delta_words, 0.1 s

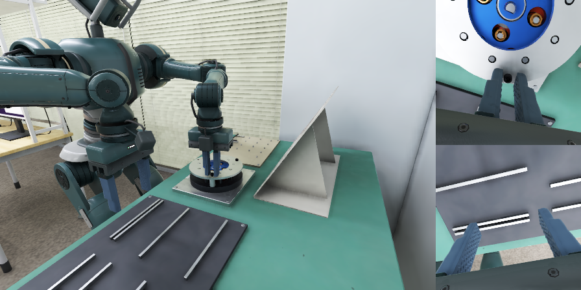R -182 250 401, 0 100 1, -46 1 -89, 71. L -26 294 580, 0 100 0, 95 0 -32, 15. Base. Camera 363, -1 35 94, 100 3 0

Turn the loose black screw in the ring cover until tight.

L right 0 cw 6 B500500500
